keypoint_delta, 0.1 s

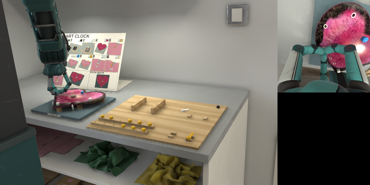R -388 409 1268, 0 100 0, 70 0 -72, 1, tips 0 -7 134, 9 5 135, -9 5 135. Base. Camera 1314, -2 32 95, 100 7 0

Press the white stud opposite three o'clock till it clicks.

R500513499505500492499500499t500501500i495497499m505497498 B500500500
